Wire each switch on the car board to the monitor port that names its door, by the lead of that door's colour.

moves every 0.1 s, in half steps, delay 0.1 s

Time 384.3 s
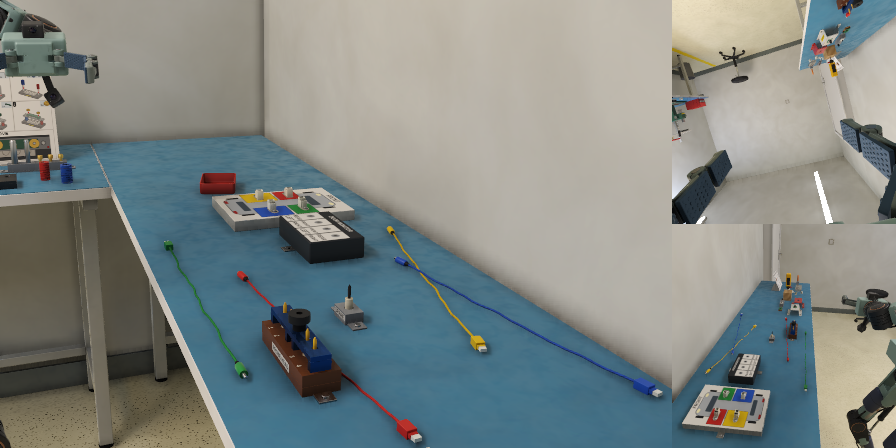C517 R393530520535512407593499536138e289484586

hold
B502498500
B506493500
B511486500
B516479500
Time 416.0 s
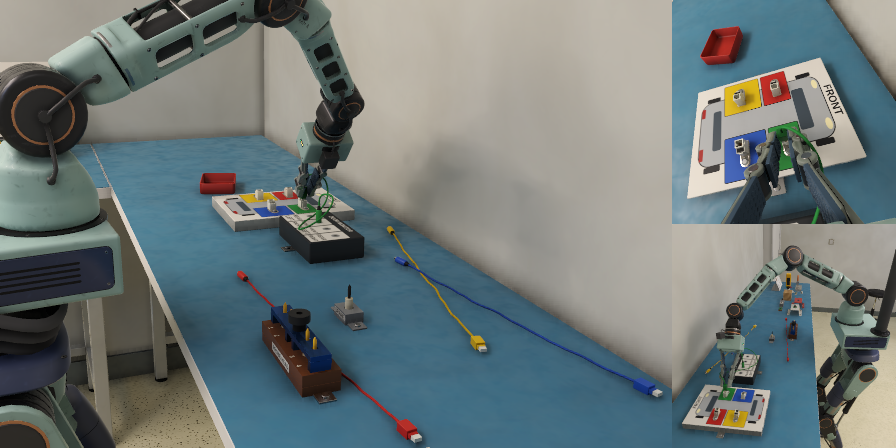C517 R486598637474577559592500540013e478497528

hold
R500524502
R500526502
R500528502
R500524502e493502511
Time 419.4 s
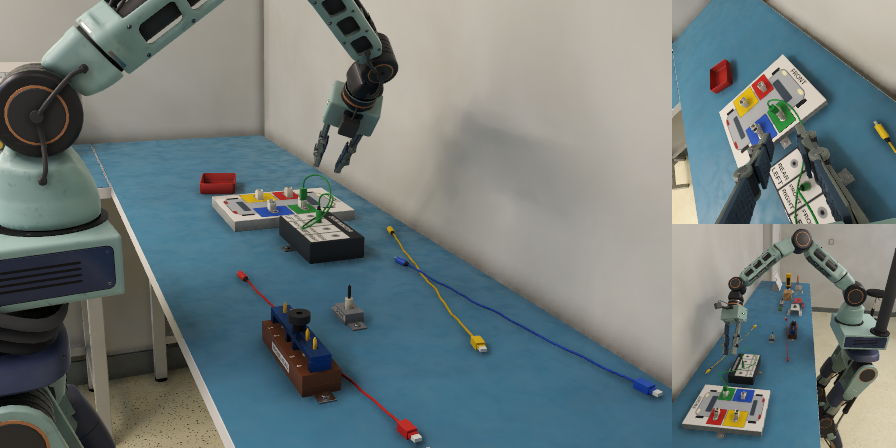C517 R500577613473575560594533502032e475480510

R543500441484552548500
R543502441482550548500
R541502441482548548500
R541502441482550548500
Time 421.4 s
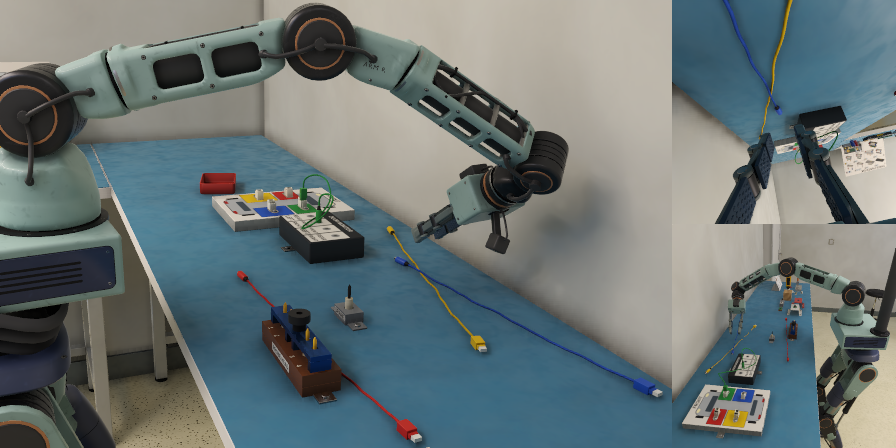C517 R545595551458558570414500448032e497516492

R502506498
hold
hold
hold
R492504517500500500487
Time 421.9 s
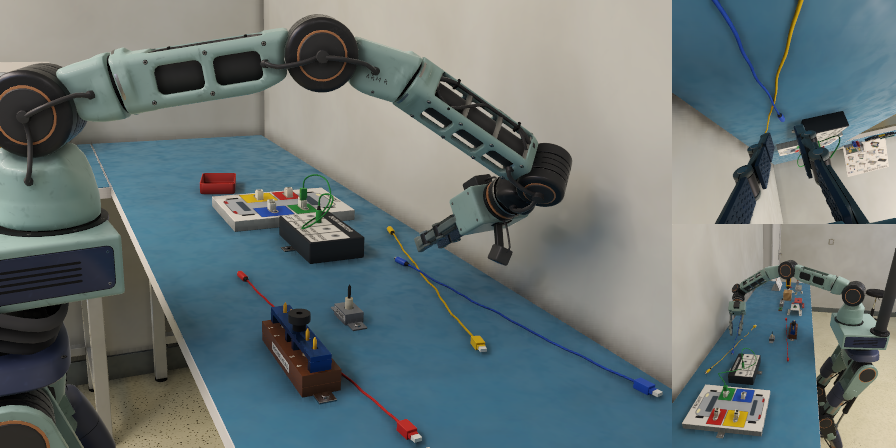C517 R546597550459559570414501448032e497517492

R482510536
R474520551
R471528557500498500500
R471540555
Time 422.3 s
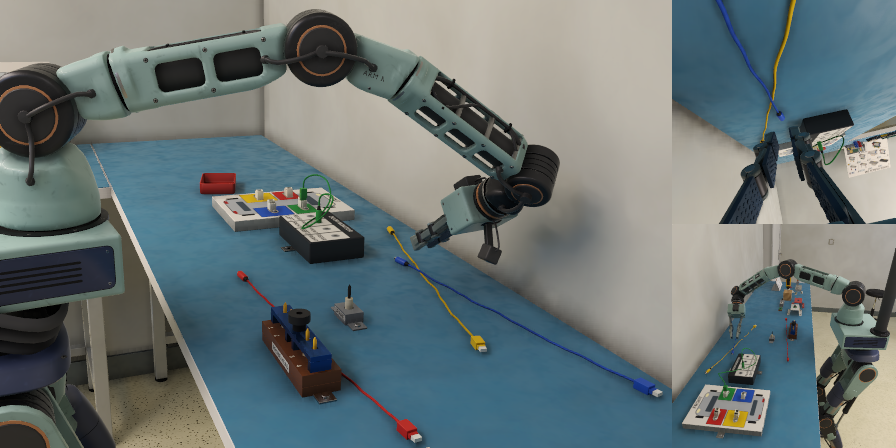C517 R543599557458558570414501448019e496515495

R474550547
R482544532
R490532517
R495518509
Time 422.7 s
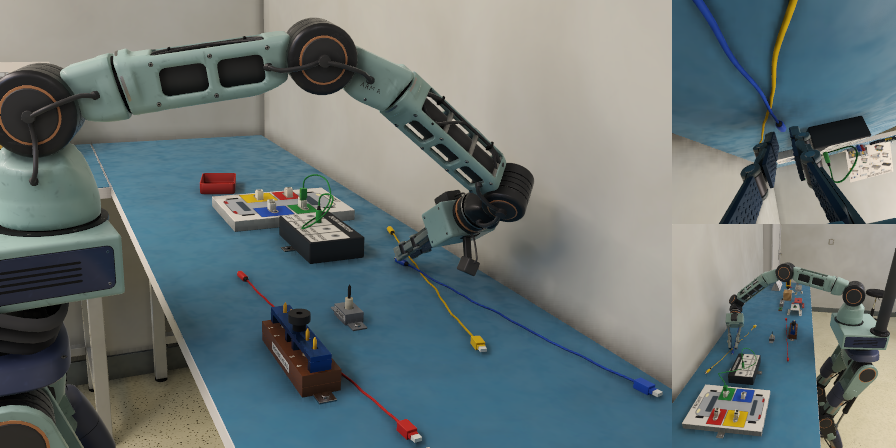C517 R537609567457558569415501447019e496519500

R497510506
hold
R500502500
hold
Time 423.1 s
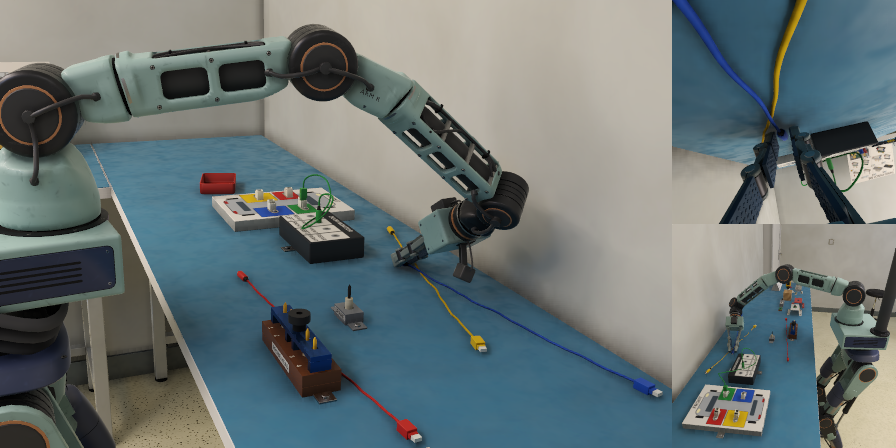C517 R536611569458558569415501447019e496521501

hold
R500502500500500500481
hold
hold
hold
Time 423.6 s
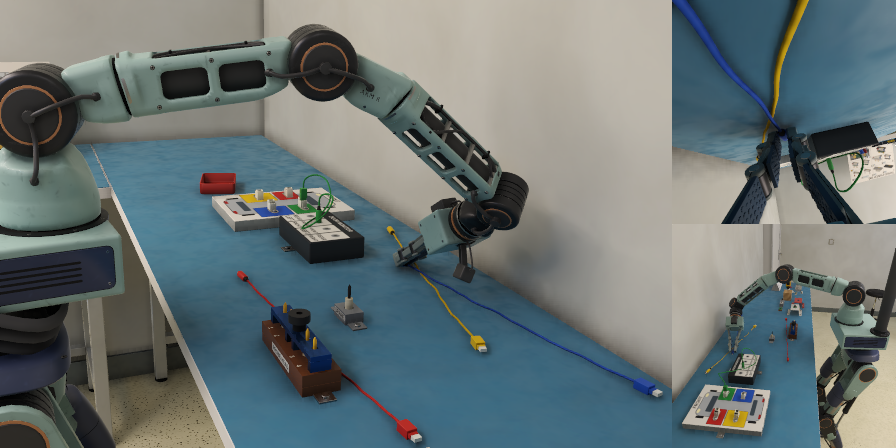C517 R536611569458558570415501447011e497521501

hold
hold
R500492498
R500480496
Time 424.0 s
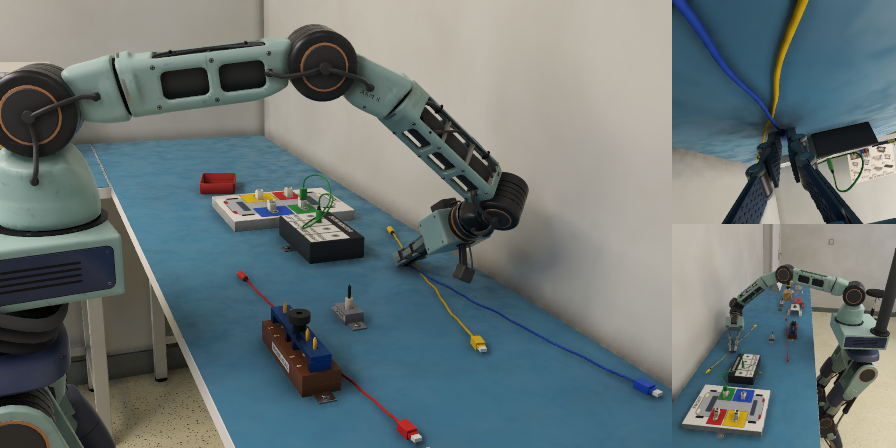C517 R536611569458558569415501447010e496520501

R505460493e494472503
R512442487
R509448489
R505474493
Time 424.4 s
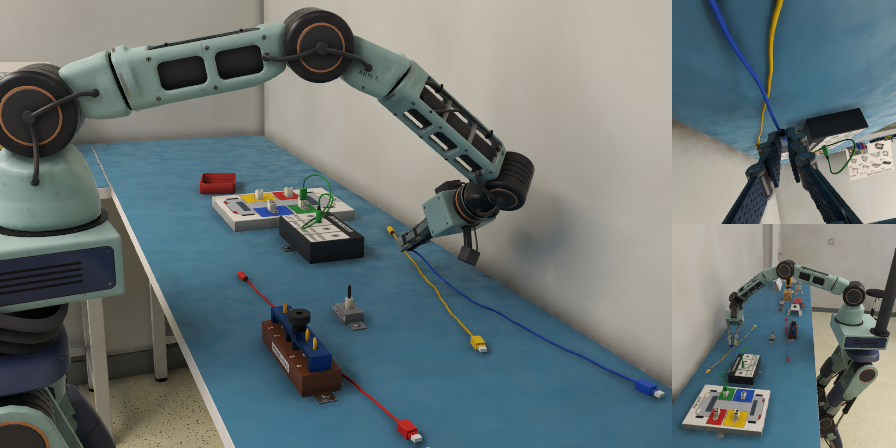C517 R538601566458559569415501448010e495514500

hold
hold
R492480501503508494500
R482458502504516486500
